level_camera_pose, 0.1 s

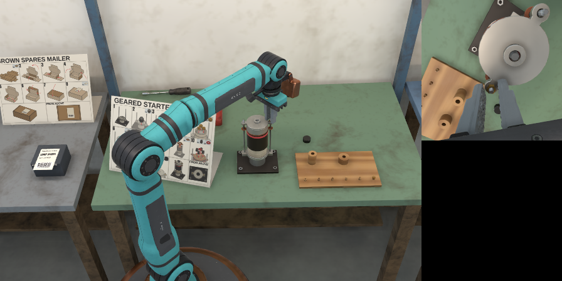R 137 1161 1345, 0 100 0, -67 1 74, 17. Base. Camera 1391, -5 68 73, 100 7 0
R534790586500600500433501574017 B500500500

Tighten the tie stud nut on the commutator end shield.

R534790586500600500403500523017
